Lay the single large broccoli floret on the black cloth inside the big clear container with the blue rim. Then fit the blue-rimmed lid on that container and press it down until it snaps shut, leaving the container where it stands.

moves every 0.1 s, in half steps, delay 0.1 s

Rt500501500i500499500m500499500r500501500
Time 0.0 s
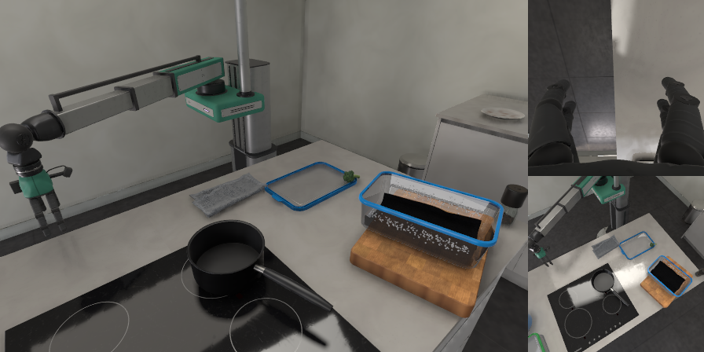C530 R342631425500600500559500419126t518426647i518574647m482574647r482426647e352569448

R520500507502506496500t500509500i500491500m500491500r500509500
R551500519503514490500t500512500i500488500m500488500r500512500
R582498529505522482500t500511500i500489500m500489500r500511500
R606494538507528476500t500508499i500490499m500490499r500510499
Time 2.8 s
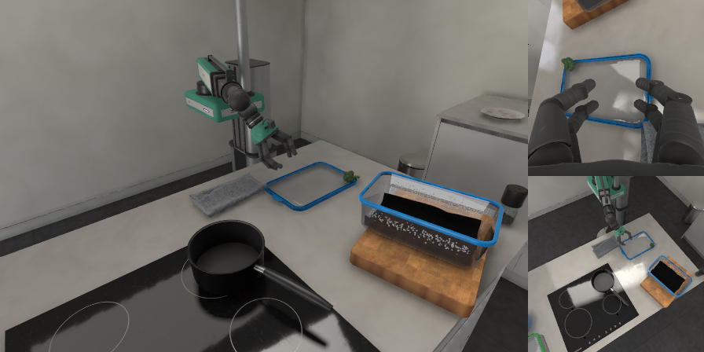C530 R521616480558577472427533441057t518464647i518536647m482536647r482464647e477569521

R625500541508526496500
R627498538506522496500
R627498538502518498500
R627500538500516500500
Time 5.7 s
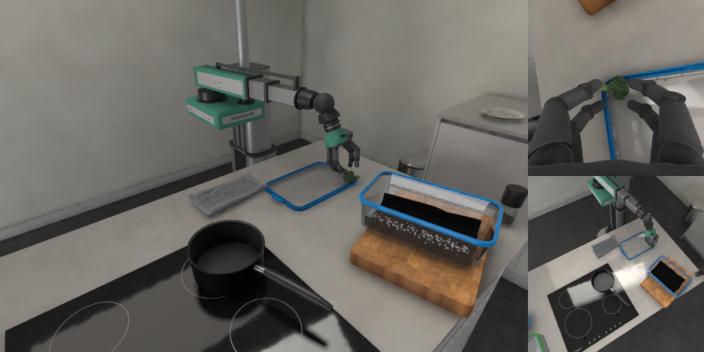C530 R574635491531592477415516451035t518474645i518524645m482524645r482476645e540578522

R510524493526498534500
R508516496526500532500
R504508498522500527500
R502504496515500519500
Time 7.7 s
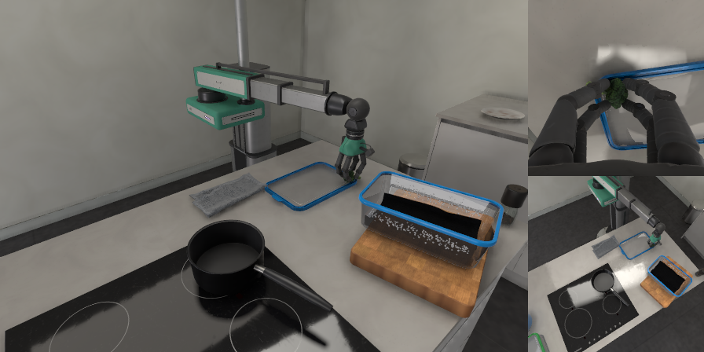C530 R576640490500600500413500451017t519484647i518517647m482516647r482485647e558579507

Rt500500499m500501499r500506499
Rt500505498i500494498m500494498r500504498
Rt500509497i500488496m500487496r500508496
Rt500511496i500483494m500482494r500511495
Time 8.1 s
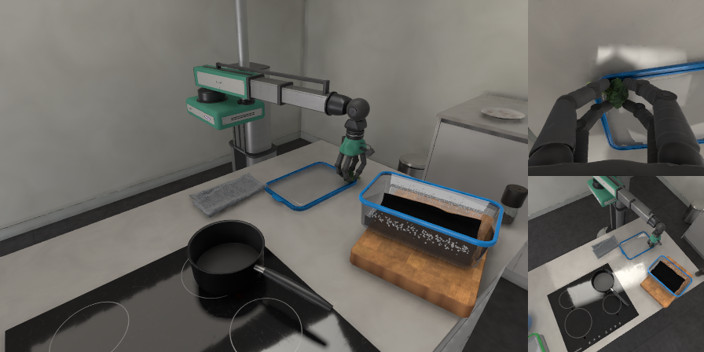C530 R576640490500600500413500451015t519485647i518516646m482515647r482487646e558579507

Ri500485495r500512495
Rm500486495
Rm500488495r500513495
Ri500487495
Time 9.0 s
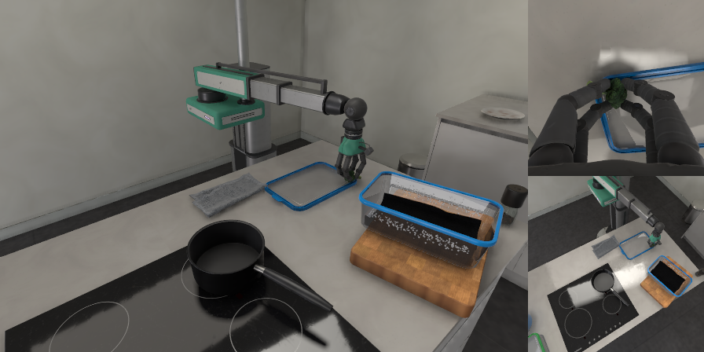C530 R576640489505600496413503451013t519485647i518515646m482513646r482488646e556578509

R500484500474500466500
R498474500472500464500
R498464502470500464500
R498458502470502462500
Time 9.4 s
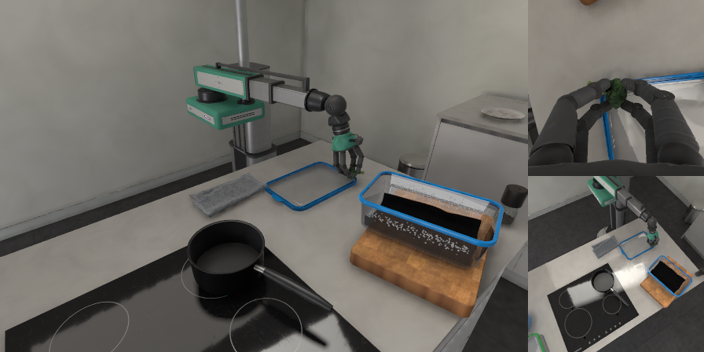C530 R576635489530592477415515449013t519485647i518515646m482513646r482488646e542578520

R498450500470502462500
R500442498470500464500
R502436494470502466500
R503430484468502466500
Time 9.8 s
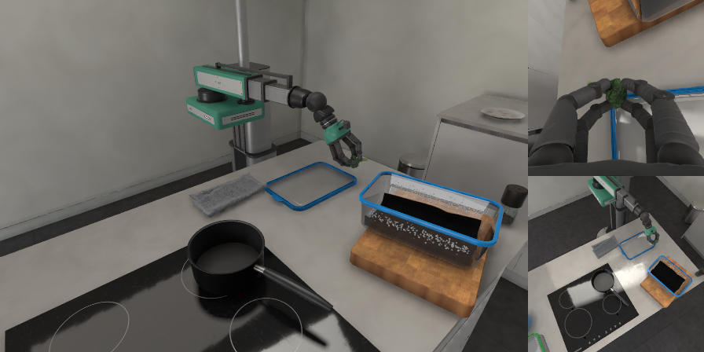C530 R577623488554573458421527445013t519485647i518515646m482513646r482488646e528578531

R504426474466504466500
R511430453466506474500
R522438431469508482500
R529454414473510490500
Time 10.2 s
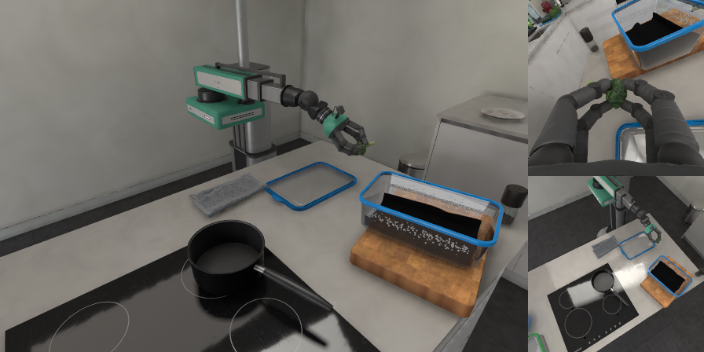C530 R580606477565544439425529441013t519485647i518515646m482513646r482488646e523578533

R533468408478510495500
R534478404482510501500
R536486402486510505500
R536492402490510509500
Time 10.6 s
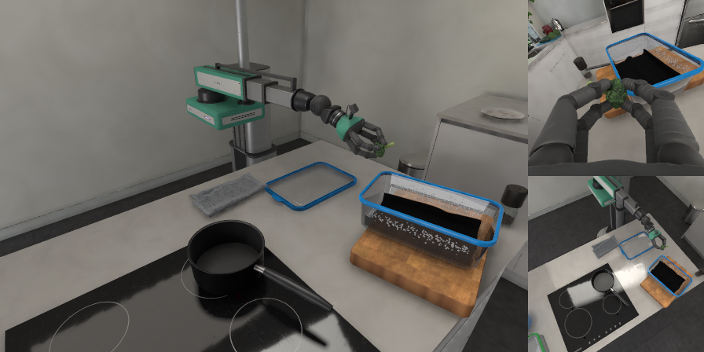C530 R588600456561535428421521443013t519485647i518515646m482513646r482488646e534579518

R534498402493512510500
R534504402495512510500
R536508404497510512500
R534512404499508514500
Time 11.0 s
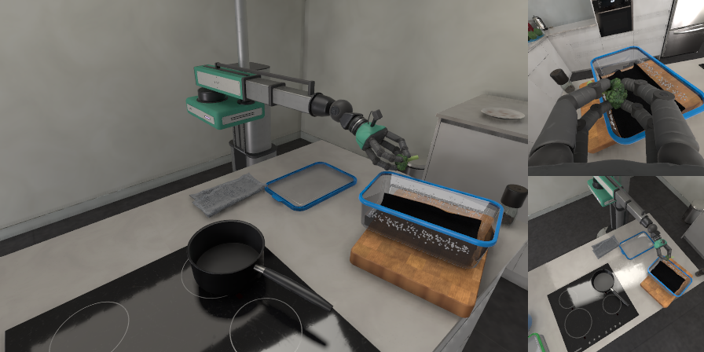C530 R596601434551537422415511449013t519485647i518515646m482513646r482488646e548578500

R534518404501508514500
R532528406507508516500
R531542412515508519500
R526558428525504523500
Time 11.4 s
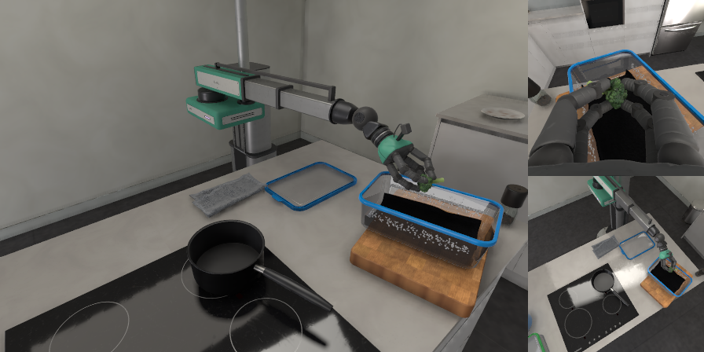C530 R603607413541547422411503454013t519485647i518515646m482513646r482488646e562578480

R521570447533502522500
R514572465539502522500
R509568479539500520500
R503552490533500516500
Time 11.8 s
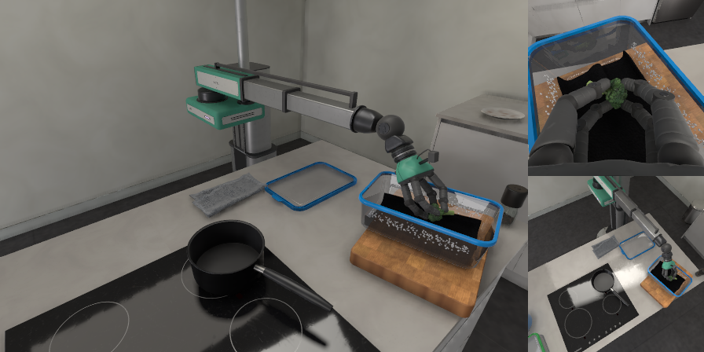C530 R606622405532570436410500456013t519485647i518515646m482513646r482488646e570578465

R500536496525500513500
R500518500514500507500
hold
hold
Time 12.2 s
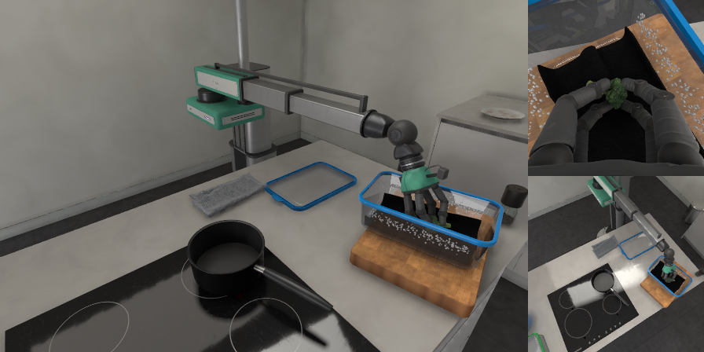C530 R606629404526581448410500456013t519485646i518515646m482513646r482488646e575579456

hold
Rm500487495r500512495
Rt500504498i500493497m500494497r500505497
Rt500493500i500506500m500507500r500492500
Rt500486500i500514500m500516500r500484500
Rt500485500i500516500m500517500r500482500
Rr500487500
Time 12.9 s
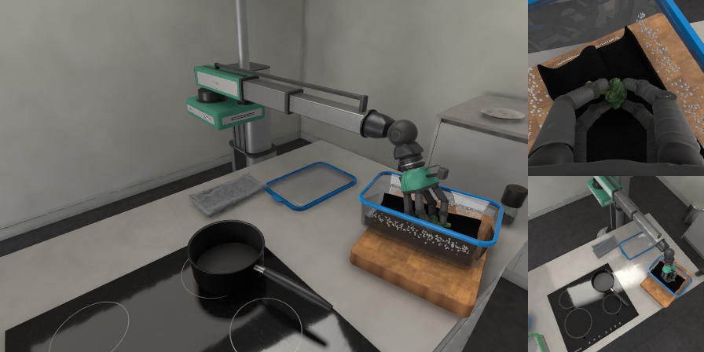C530 R606629404526581448410500456030t519476647i518522646m482522646r482479646e575579456

Rt500496500i500505500m500506500r500494500
Rm500501500
Rt500501500
hold
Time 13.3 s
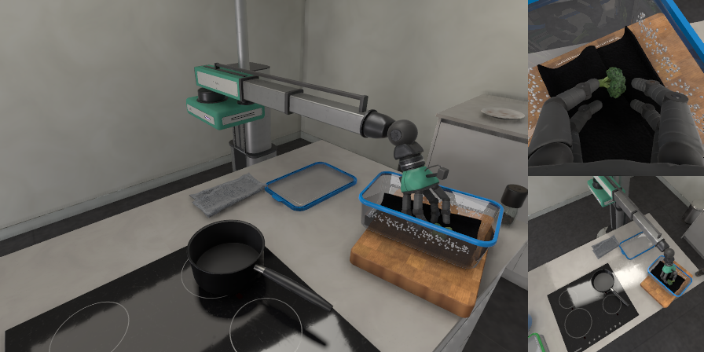C530 R606629404526581448410500456045t519469647i518530646m482530646r482470646e575579456

hold
hold
R496482504488500495500t500491500i500509500m500509500r500491500
R492464508475500487500t500483500i500517500m500517500r500483500
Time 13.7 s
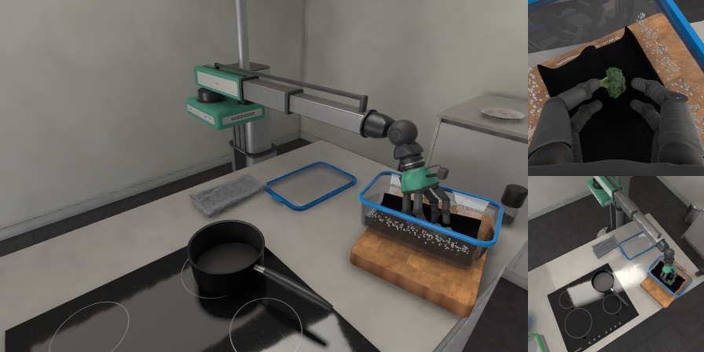C530 R606629404526581448410500456044t519470647i518530646m482530646r482470646e575579456

R485444517465502484500t500476500i500525500m500525500r500476500
R475430524459506480500t500472500i500528500m500528500r500473500
R456426537459510480500t500481500i500523500m500523500r500477500
R437428546463512484500t500488500
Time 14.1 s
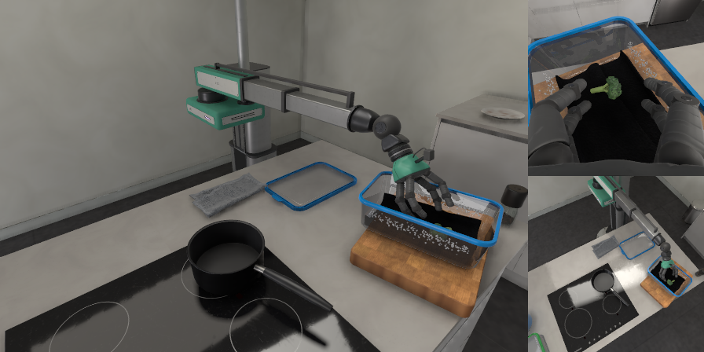C530 R603617407533562429409500458091t519446647i518553647m482553647r482447647e567579470

R421444553471514490500t500493500
R411462555480518493500
R405478556488518497500
R401490556494518498500t500501500
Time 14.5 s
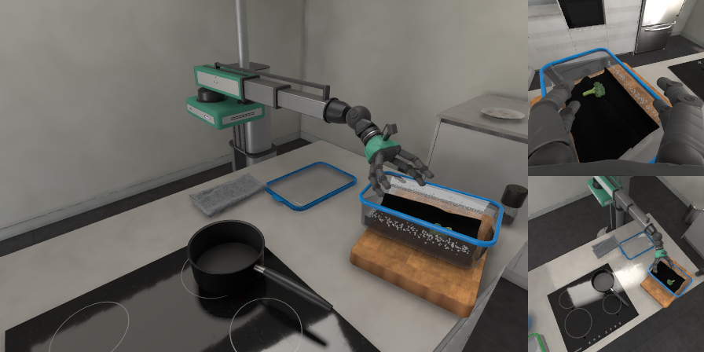C530 R584604419528541413405500469119t519432647i518567647m482567647r482433647e548578494

R401500554498518500500
R401508552504518500500
R403520550512516501500
R405532548518514503500
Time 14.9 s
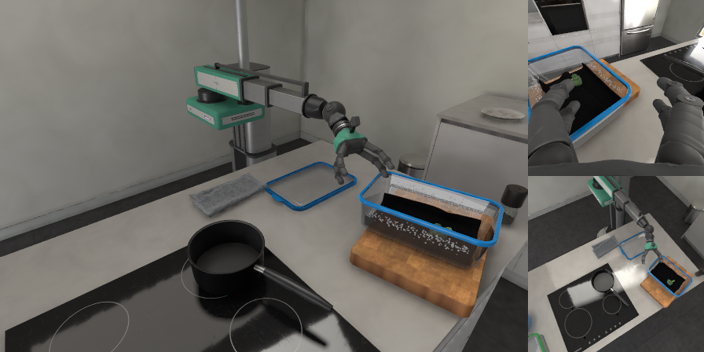C530 R561604431517542411402501482118t519433647i518567647m482567647r482433647e533578506

R413548545526512504500
R419562545534510504500
R423566545540506504500
R429566546542504503500
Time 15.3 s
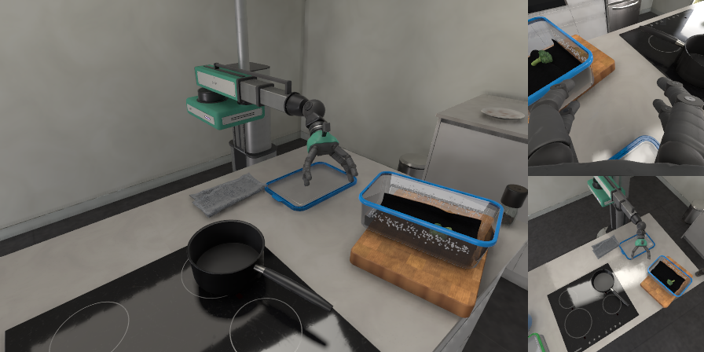C530 R541616441508560421400501490118t519433647i518567647m482567647r482433647e520579510

R444554539536504504500
R462538530528502502500
R479520515516500503500
R494506504506500502500
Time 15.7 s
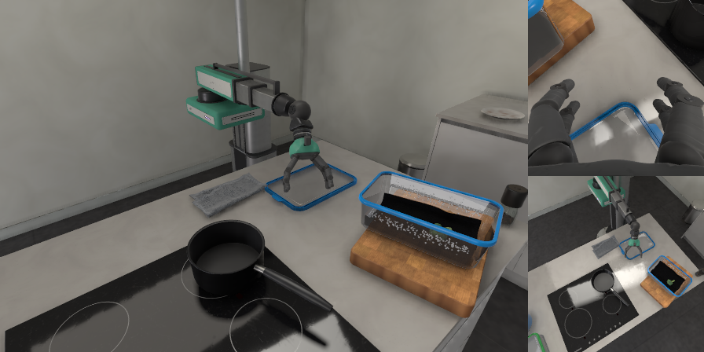C530 R530626450506578437400501492118t519433647i518567647m482567647r482433647e513579509

hold
hold
R500500500
R500510500e502510500
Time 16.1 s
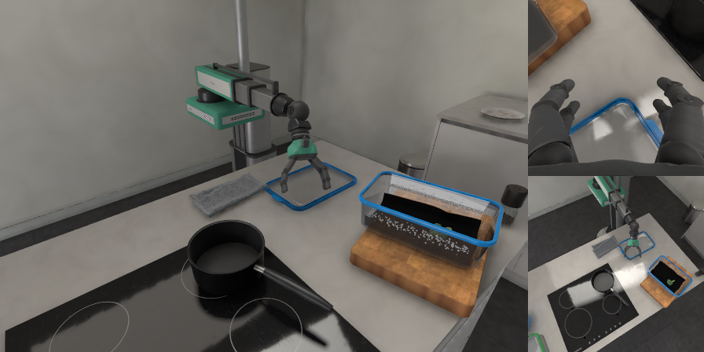C530 R529627450505579438400500492118t519433647i518567647m482567647r482433647e513579509

R500524500e500524500
R500536500e500536500
R500534500e500534500
R500522500e500522500
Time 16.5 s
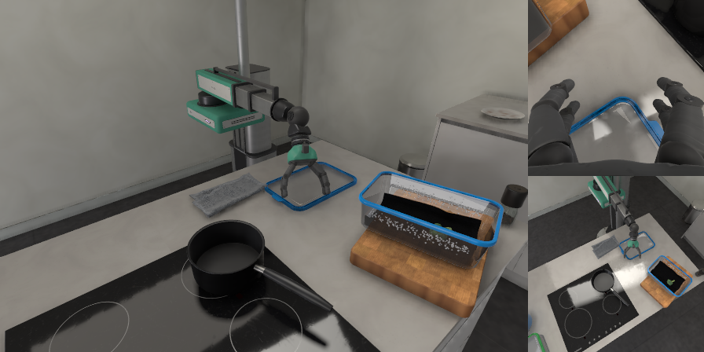C530 R529633450505579438400500492118t519433647i518567647m482567647r482433647e513585509

hold
hold
hold
hold
R500508498506500500500
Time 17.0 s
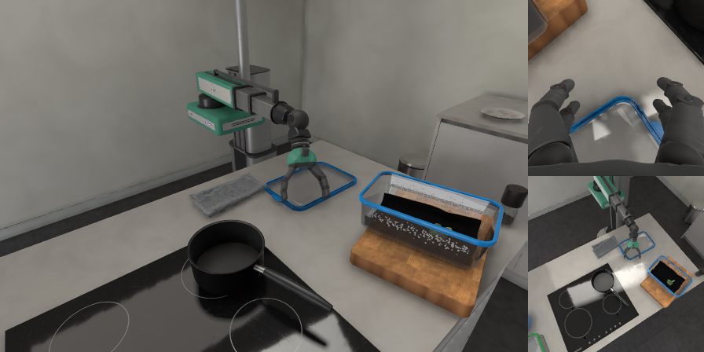C530 R529634450505579438400500492118t519433647i518567647m482567647r482433647e513586509

R500516498514500501500
R502522496518500501500
R500526496522500501500
R500526496526500502500
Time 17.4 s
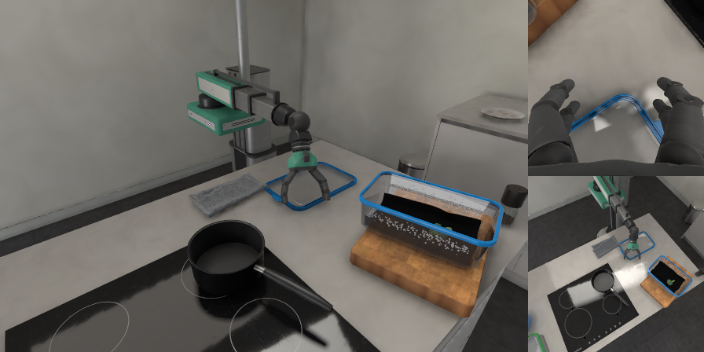C530 R530639449505586449400501492118t519433647i518567647m482567647r482433647e514586502

R500524498526500502500
R500516500520500501500
R500512504514500501500
R503506514
